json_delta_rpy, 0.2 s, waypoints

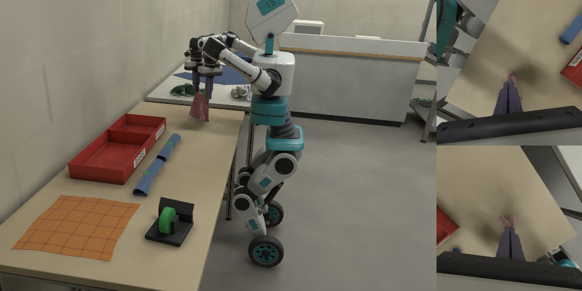R 459 -63 165, -3 7 -100, -74 -68 -3, 2. L 369 34 164, 2 1 -100, 74 67 3, 2. Base. Camera 43 1951 770, 12 -90 -42, -99 -16 5

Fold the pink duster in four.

{"right": {"position": {"x": 10.1, "y": 7.9, "z": 1.0}, "rotation": {"roll": 0.6, "pitch": -0.4, "yaw": -5.0}, "grip": 0.00}, "left": {"position": {"x": 18.5, "y": 14.8, "z": 2.0}, "rotation": {"roll": 0.6, "pitch": -0.4, "yaw": -4.5}, "grip": 0.00}, "base": {"forward": -0.1, "left": 0.0, "turn_left": 0.0}}
